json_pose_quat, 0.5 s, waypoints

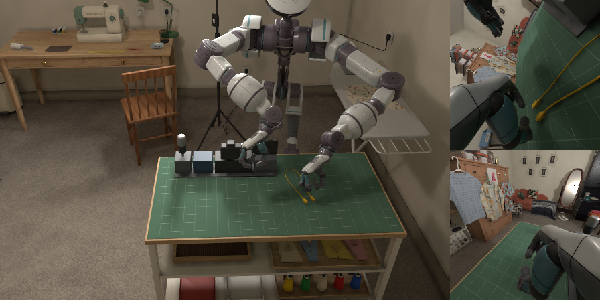R 888 -75 176, 47 16 -87, 32 -95 0, 9, tips 24 37 133, 26 79 135, 8 54 93. L 866 205 57, 46 22 -86, -53 85 -7, 9, tips 24 -37 133, 26 -80 135, 9 -54 93. Base. Camera 2355 51 1319, -80 -14 -58, -17 99 -1
{"right": {"position": [0.888, -0.075, 0.176], "rotation": [0.040, -0.954, -0.160, -0.251], "gripper": 0.009, "thumb": [0.024, 0.037, 0.133], "index": [0.026, 0.079, 0.135], "middle": [0.008, 0.054, 0.093]}, "left": {"position": [0.866, 0.205, 0.057], "rotation": [0.262, -0.273, 0.925, 0.039], "gripper": 0.009, "thumb": [0.024, -0.037, 0.133], "index": [0.026, -0.080, 0.135], "middle": [0.009, -0.054, 0.093]}, "base": [0.000, 0.000, 0.000]}

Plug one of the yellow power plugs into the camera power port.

{"right": {"position": [0.888, -0.075, 0.174], "rotation": [0.040, -0.954, -0.159, -0.252]}, "left": {"position": [0.861, 0.213, 0.009], "rotation": [0.258, -0.311, 0.913, 0.050], "thumb": [0.024, -0.036, 0.133], "index": [0.025, -0.080, 0.136], "middle": [0.009, -0.054, 0.092]}}
